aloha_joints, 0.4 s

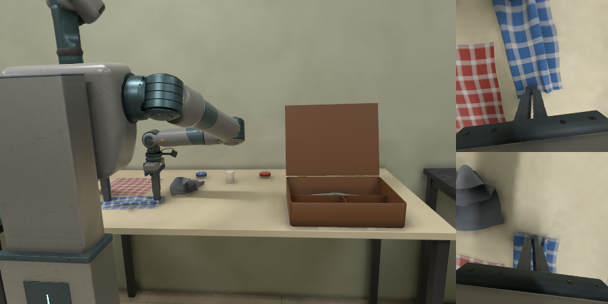R joints 67 22 -92 107 -114 85 -4, 503 -35 18, 0 2 -100, -100 -1 0, 6. L joints 80 41 -110 116 -110 69 -9, 494 186 16, 0 -2 -100, -100 -1 0, 6. Torso joints 758. Base. Camera -842 -544 535, 96 14 -23, 13 -99 -4
[1.391, 0.708, -1.915, 2.031, -1.918, 1.211, -0.154, 0.05, 1.176, 0.391, -1.612, 1.876, -1.982, 1.483, -0.076, 0.04, 0.758, 0.000, 0.000, 0.000]

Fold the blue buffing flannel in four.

[1.385, 0.701, -1.914, 2.007, -1.913, 1.203, -0.171, 0.03, 1.177, 0.390, -1.610, 1.860, -1.979, 1.479, -0.090, 0.06, 0.758, 0.000, 0.000, 0.000]
